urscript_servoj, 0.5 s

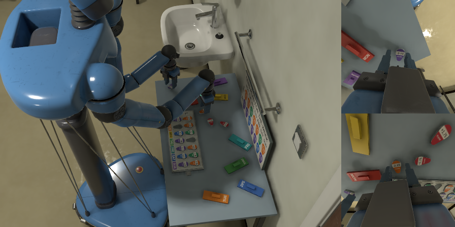R joints -43 32 62 0 -94 29, 476 158 39, 0 0 -100, 25 -97 0, 40. L joints 29 -12 120 1 -108 -162, 321 348 40, 0 -1 -100, -73 68 -1, 40. Torso joints 659. Base. Camera 243 -974 1440, 3 62 -78, 99 -10 -4
servoj([-0.7560, 0.5631, 1.0820, -0.0019, -1.6463, 0.5016]) # right
rq_move(147) # right
servoj([0.5085, -0.2093, 2.0948, 0.0090, -1.8854, -2.8296]) # left
rq_move(148) # left
set_torso([0.659])
set_base([0.000, 0.000, 0.0000])

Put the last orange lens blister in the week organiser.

servoj([-0.7616, 0.5751, 1.0402, 0.0004, -1.6124, 0.5068]) # right
servoj([0.5343, -0.2051, 2.0789, 0.0043, -1.8727, -2.8301]) # left
set_base([0.000, 0.000, 0.0005])
